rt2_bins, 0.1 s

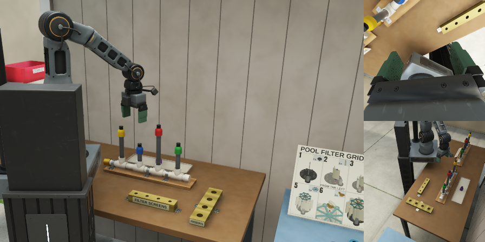R 209 -242 321, 1 -1 -100, -71 -71 0, 92. Base. Camera -1204 -367 774, 95 -5 -31, -4 -100 3

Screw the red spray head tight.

0 127 128 128 128 128 128 0 128 128 128
